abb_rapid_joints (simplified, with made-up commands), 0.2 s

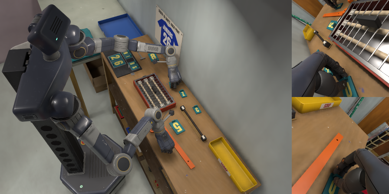R joints 37 57 -92 86 22 -99 109, 518 -223 22, 0 0 -100, 50 -86 0, 2, tips 15 37 124, 24 54 126, 7 54 126, -9 40 60, -21 40 54. L joints 29 66 -74 34 102 -70 -96, 626 207 22, 14 1 -99, -5 100 0, 2, tips 14 -37 124, 24 -53 126, 7 -55 125, -10 -40 60, -21 -39 55. Torso joints 634. Base. Camera 342 -775 1243, 6 60 -80, 99 -11 0
T_ROB_R: MoveAbsJ [36.8,56.6,-92.1,85.8,21.9,-98.8,109.2], v10, fine, tool0;
T_ROB_R: g_MoveTo 2.3;
T_ROB_R: Set_thumb [15.2,37.0,124.2];
T_ROB_R: Set_index [24.2,54.3,125.7];
T_ROB_R: Set_middle [6.8,54.2,125.5];
T_ROB_R: Set_ring [-9.5,40.1,60.1];
T_ROB_R: Set_little [-21.2,39.8,54.3];
T_ROB_L: MoveAbsJ [29.1,66.3,-73.9,34.0,102.0,-70.4,-96.1], v10, fine, tool0;
T_ROB_L: g_MoveTo 2.3;
T_ROB_L: Set_thumb [14.4,-36.7,124.0];
T_ROB_L: Set_index [24.3,-53.3,126.0];
T_ROB_L: Set_middle [6.7,-54.6,125.0];
T_ROB_L: Set_ring [-9.5,-40.3,60.1];
T_ROB_L: Set_little [-21.1,-39.5,54.6];
Set_torso [634.1];
Set_base [0.0,0.0,0.0];

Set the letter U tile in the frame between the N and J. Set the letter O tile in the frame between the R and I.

T_ROB_R: MoveAbsJ [37.0,57.9,-91.3,87.5,23.1,-100.2,108.5], v80, fine, tool0;
T_ROB_R: g_MoveTo 0.0;
T_ROB_R: Set_thumb [16.2,49.9,119.9];
T_ROB_R: Set_index [22.6,48.1,123.4];
T_ROB_R: Set_middle [5.6,47.7,122.4];
T_ROB_R: Set_ring [-9.5,40.1,57.9];
T_ROB_R: Set_little [-20.9,40.2,52.5];
T_ROB_L: MoveAbsJ [30.1,67.3,-73.9,36.3,101.6,-71.3,-94.2], v80, fine, tool0;
T_ROB_L: g_MoveTo 0.0;
T_ROB_L: Set_thumb [16.3,-49.2,119.7];
T_ROB_L: Set_index [22.4,-46.3,123.5];
T_ROB_L: Set_middle [5.7,-49.3,122.2];
T_ROB_L: Set_ring [-9.5,-40.4,57.9];
T_ROB_L: Set_little [-20.9,-40.0,52.8];
Set_base [0.0,-0.1,0.0];
